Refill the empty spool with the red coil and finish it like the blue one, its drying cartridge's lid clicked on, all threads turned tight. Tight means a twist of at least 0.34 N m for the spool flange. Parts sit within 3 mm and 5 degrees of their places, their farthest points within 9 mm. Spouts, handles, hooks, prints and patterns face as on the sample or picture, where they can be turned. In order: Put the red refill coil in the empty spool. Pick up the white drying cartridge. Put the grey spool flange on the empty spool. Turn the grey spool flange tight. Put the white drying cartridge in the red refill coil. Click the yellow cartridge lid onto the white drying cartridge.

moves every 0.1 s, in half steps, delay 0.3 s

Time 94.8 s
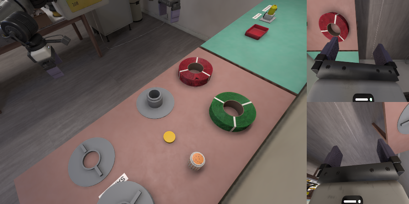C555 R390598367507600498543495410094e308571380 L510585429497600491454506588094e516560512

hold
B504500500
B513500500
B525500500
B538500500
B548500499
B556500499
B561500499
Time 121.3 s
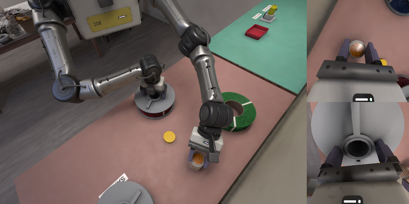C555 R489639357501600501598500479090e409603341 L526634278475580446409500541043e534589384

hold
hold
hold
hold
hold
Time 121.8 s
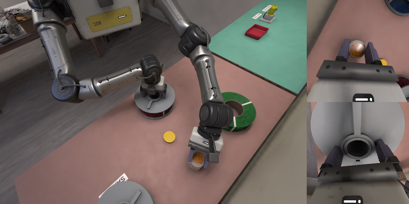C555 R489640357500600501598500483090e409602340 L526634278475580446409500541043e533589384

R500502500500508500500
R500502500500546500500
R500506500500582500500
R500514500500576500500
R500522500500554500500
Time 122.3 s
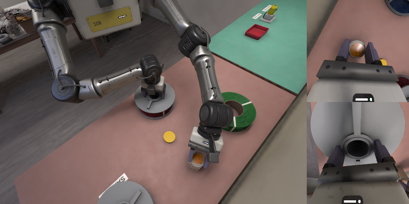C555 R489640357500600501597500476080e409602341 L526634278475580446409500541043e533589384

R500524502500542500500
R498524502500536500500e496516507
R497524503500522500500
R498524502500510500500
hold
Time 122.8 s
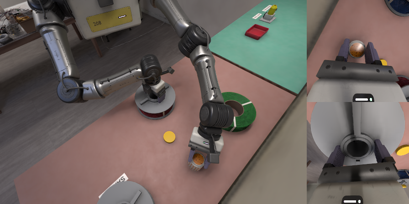C555 R489640356501600501570500428080e409608344 L526634278475580446409500541043e533589384

hold
R497524503500528500500
R497524503500550500500
R497524503500552500500
R495524503500544500500
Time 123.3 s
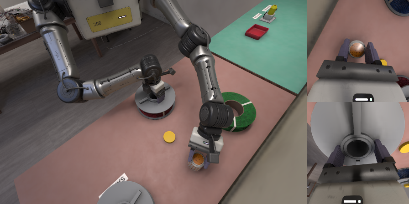C555 R489640356501600501564500423080e409608344 L526634278475580446409500541043e533589384

R495524503500526500500
hold
hold
R497530503
R497536503500506500500
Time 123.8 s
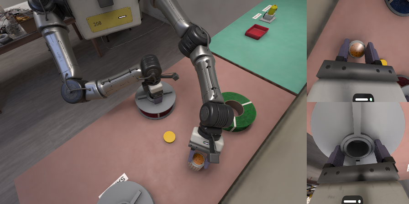C555 R489640356501600500535500406080e410612347 L526634278475580446409500541043e533589384

R497540503500512500500e495530521
R495542503500518500500e496544534
R495544505500516500500e493540529
hold
hold
hold
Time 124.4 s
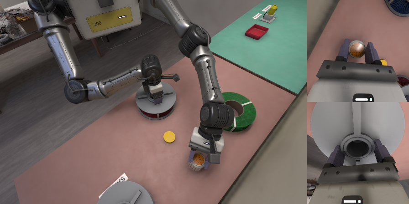C555 R490640356501600500529500404080e410615350 L526634277475580445409500541043e533589384

R495524503500504500500
R498506500500502500514
R500502500
hold
hold
hold
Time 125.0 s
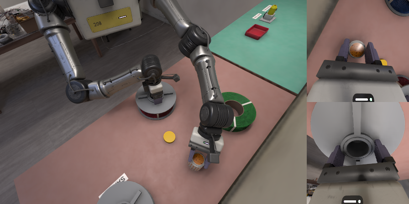C555 R490640356501600500529500404080e411616351 L526634278475580446409500541043e534589384

hold
R500500500 L500498502
R500486500 L497486503500504500500e512490503
R496470499500500498500 L496468507500506500500
R483458492502498490500 L489448520500514500500
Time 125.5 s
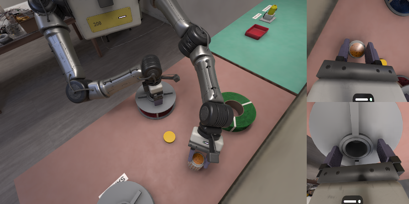C555 R490640356501600500528500404094e411616351 L526634278475580446409500541043e534589384

R462456485505496485500 L481438539500522500500
R437464478507494479500 L468440558500526500500
R422476472508492475500e395510484 L460448575500528500500
R412482470510492476500 L456460586500528502500
R412486470510494476500 L453470590502528502500e554502551
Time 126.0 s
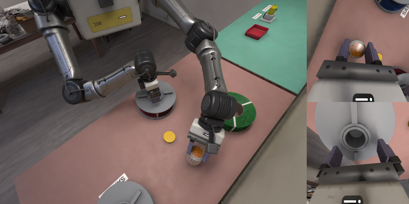C555 R486631354507600502529500404094e407616348 L524623283470580448413500550043e542587388

R414490470510494476500 L452480594502528500500
R414490470509494477500 L454482594500526500500
R418490471509494479500 L454484594502526500500
R430492476508494481500 L452484594502526500500
R449494482505496485500 L454486594502526502500
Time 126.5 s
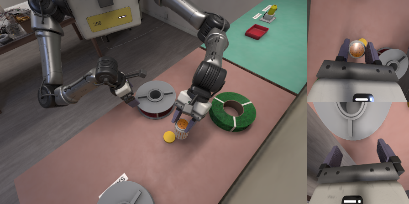C555 R463626346530595512536500407094e376619347 L512613306458580457429500570043e557587402

R466496488504498491500 L454486594500526502500
R483498494 L454492596500526500500e523500534
L454498594502528500500
R502500500500500500500 L458508587502526500500
L462516577500524500500
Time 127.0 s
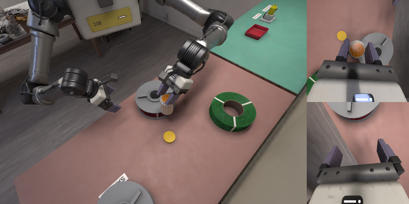C555 R446624341544588519540500408094e355618352 L499608331449580468447500585043e565590413

L471522557500518500500
L484520535500512500500
R500500498 L492512517
L497504503502502500500
hold
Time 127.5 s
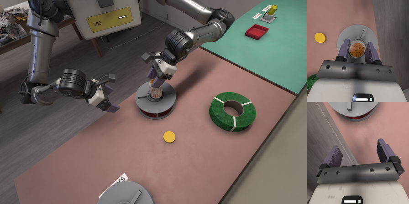C555 R445623341545587519540500408094e354618352 L488611353444580480467500594043e569592421

hold
L502512502498500500500
R502502498500500500476 L501524506
R514502493500502500500 L501528506
R532504485500504498500 L500528502
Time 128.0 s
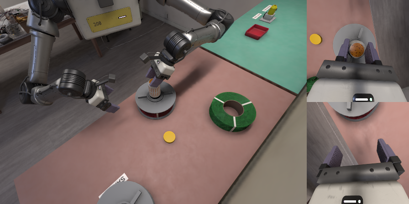C555 R445623340544587519540500408094e354618352 L487613355443580483470499595043e569593421

R555506474500506498500 L502540498
R572506463500510498500 L500552498
R583508457500512498500 L500554500
R588510454500512498500 L500548500
R591510453501512496500 L502536500
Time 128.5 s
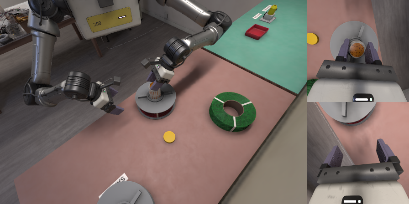C555 R452624337546587518537500407087e361619351 L487621356443580482470500595043e568597424

R591510453499514496500 L500526500498500500516
R590512455498514498500 L500514500
R590516455498512498500 L500504500500500500500e502494498
R589524452499512496500
R584534455501514496500
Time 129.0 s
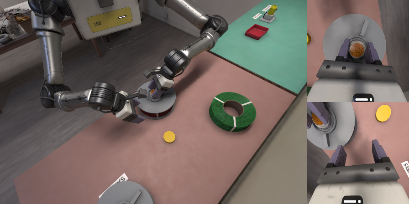C555 R476627325550586514526501404070e383618347 L487633356443580482470500595043e566602426

R574544462500514498500
R565546468498512498500
R547542476498510498500e541490507
R526532483498508498500
R510518490
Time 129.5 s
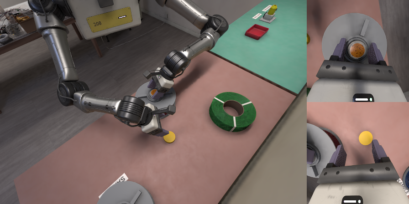C555 R499635313553585509515501401070e405614347 L487633356443580482470500595059e567601426

L500500500
hold
hold
R500516498 L500484500
R500532498 L502468500500498500535
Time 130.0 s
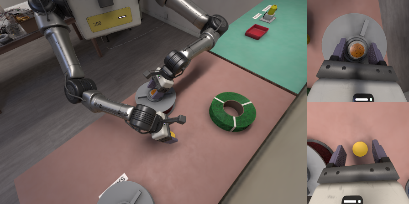C555 R507642309554584505510500400070e412613348 L487633356443580482470500595059e567601426

R500542498 L521460507500492498500
R500542498 L543460518503486495500
R500534500 L566470527504482493500
R502520502500500500470 L583484533503478495500
L588494536503476495500
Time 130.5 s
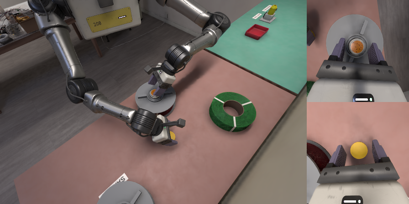C555 R506649308554584505510500400070e413614350 L490626357445581479466500594067e569599427

R500504500 L590498539504478493500
L590500537504478493500
L589500534503478495500
L582502535505480495500
L571502532505484495500e513462558
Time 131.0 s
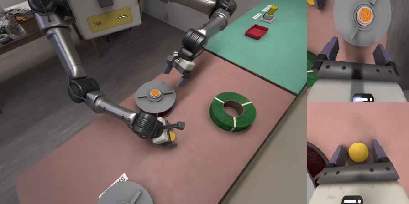C555 R507653309554584505510500400064e413615351 L513623367455585472447500585094e578590445

R500500500 L554500523503488497500
L536500512500492498500
L517502506
L506500501500498500500
hold
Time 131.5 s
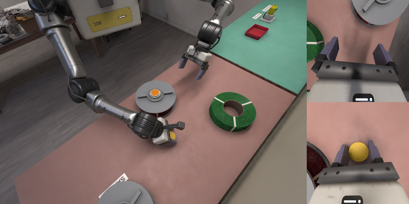C555 R507653309554584505510500400051e413615351 L532623374463587468435500576094e583580463

hold
R499482504500496500500
R498462508500492500500
R494438519500488500500
R490422537502482500500
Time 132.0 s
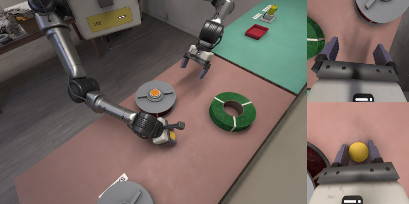C555 R507653309554584506510500401051e413615351 L534623375464587467433500575094e583579465

R483418556502476500500e473490482
R480424571500472500500
R474440586500472500500
R474454599502474500500
R470472604502476500500
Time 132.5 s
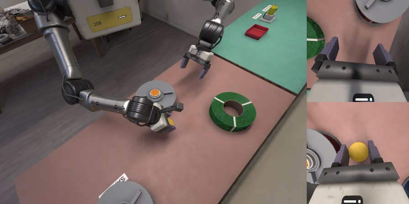C555 R504634318553584514526500403051e409613348 L534623375464587467434500575094e583579465

R470482604502476500500
R471498600502474500500e477524513
R473512592502476500500e478522516
R480520569502482500500
R488522544500488500500
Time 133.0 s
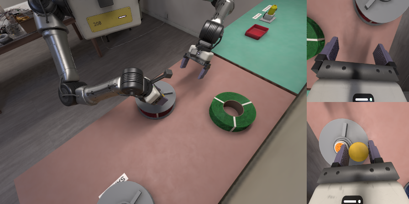C555 R496624345548584526548500412051e402618349 L534623375464587467434500575094e583579465

R493516521500494500500
hold
hold
hold
R500510500
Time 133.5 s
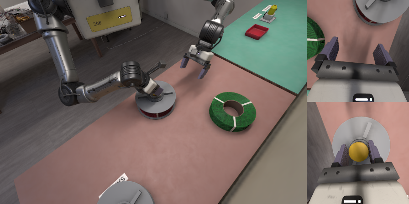C555 R492628359545584532558500419051e398623353 L534623375464587467434500575094e583579465

R500520498
R500524498
R500520500
R500518500
R500518500
R500522500500500502500
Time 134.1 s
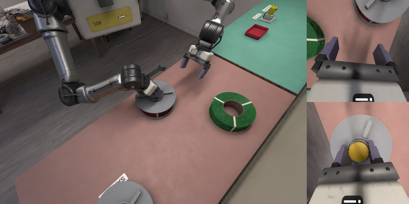C555 R492632358544584532558500419051e397624354 L534623375464587467434500575094e583579465

R498528500
hold
hold
R500510500
R500496502
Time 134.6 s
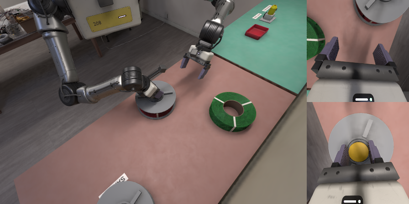C555 R492634358545583532558500419052e396625355 L534623375464587467434500575094e583579465

R500484502
R500474500
R500480498
hold
hold
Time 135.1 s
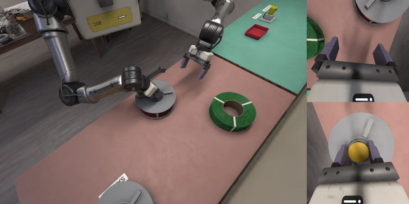C555 R492633358544584532558500419051e397625354 L534623375464587467434500575094e583579465

hold
R500514500
R500526500500500500517
R500520500
hold
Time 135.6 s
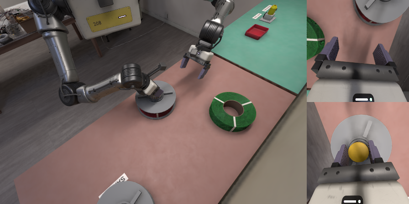C555 R492631358544584532558500419051e397624353 L534623375464587467434500575094e583579465

L500500500
hold
hold
R500498500500500500526
R500484500
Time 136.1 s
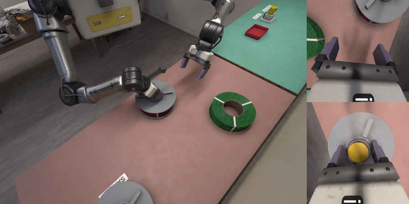C555 R492634358544584532558500419068e397625355 L534623375464587467434500575094e583579465

R496466499
R484448496
R467434491
R442440485
R420454480
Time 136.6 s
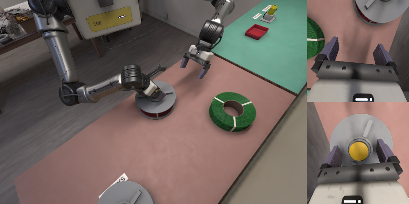C555 R492631358544584532558500419094e397624354 L534623375464587467434500575094e583579465

R415466479
R420472480
R438480484
R458488488
R480496496
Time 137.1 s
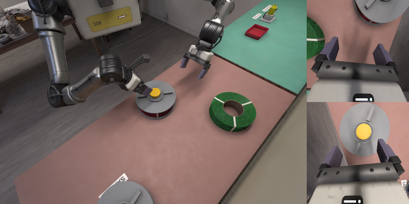C555 R475616354544584531558500419094e386620348 L534623375464587467434500575094e583579465

hold
R500500500
hold
hold
hold
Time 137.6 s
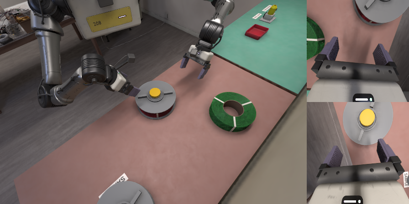C555 R466613351544584532558500419094e378619347 L534623375464587467434500575094e583579465

hold
hold
hold
hold
hold
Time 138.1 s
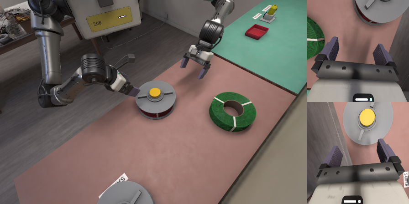C555 R465613351544584532558500419094e377619347 L534623375464587467434500575094e583579465

hold
hold
hold
hold
hold
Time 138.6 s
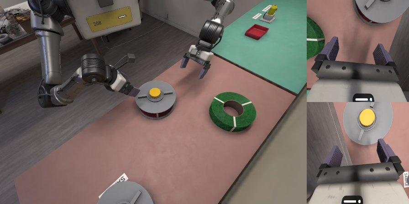C555 R465613351544584532558500419094e377619347 L534623375464587467434500575094e583579465

done
